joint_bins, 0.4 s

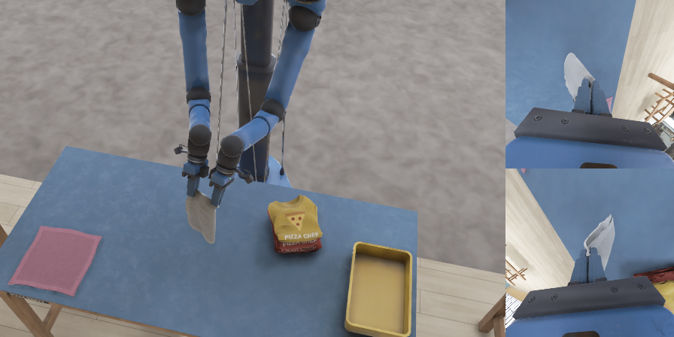R joints -19 28 87 -12 -92 -58, 657 -69 283, 44 -7 -90, -86 25 -44, 6. L joints -16 33 81 3 -88 -89, 684 27 293, 41 -18 -90, 87 -23 44, 7. Torso joints 799. Base. Camera 1656 352 1691, -63 -13 -77, -21 98 1

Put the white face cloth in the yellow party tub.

125 153 90 133 151 109 11 139 137 118 121 140 143 13 128 128 128 128
